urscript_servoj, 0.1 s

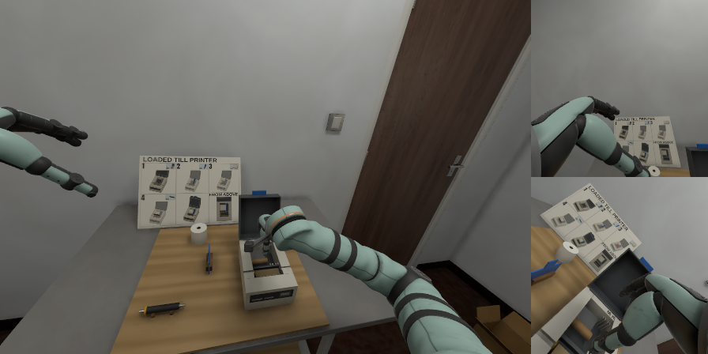R joints 38 62 -16 127 68 -117 103, 517 -315 975, 23 -8 -97, 91 -34 24, 47, tips 13 -2 104, 13 79 105, 5 36 63. L joints 96 55 -38 125 79 -93 133, 476 7 1266, 37 -70 -61, -91 -13 -40, 81, tips 13 10 103, 18 -89 104, 3 -89 105. Torso joints 211. Base. Camera 162 -52 1367, 74 -53 -41, -54 -84 9
servoj([0.6638, 1.0845, -0.2782, 2.2250, 1.1949, -2.0455, 1.7952]) # right
rq_move(108) # right
set_thumb([0.013, -0.002, 0.104]) # right
set_index([0.013, 0.079, 0.105]) # right
set_middle([0.005, 0.036, 0.063]) # right
servoj([1.6829, 0.9666, -0.6589, 2.1803, 1.3849, -1.6241, 2.3282]) # left
rq_move(0) # left
set_thumb([0.013, 0.010, 0.103]) # left
set_index([0.018, -0.089, 0.104]) # left
set_middle([0.003, -0.089, 0.105]) # left
set_torso([0.211])
set_base([0.000, 0.000, 0.0000])

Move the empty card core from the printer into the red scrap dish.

servoj([0.6587, 1.0778, -0.2838, 2.1983, 1.1854, -2.0207, 1.7708]) # right
rq_move(163) # right
set_thumb([0.013, 0.011, 0.104]) # right
set_index([0.013, 0.065, 0.105]) # right
set_base([0.000, 0.000, -0.0002])
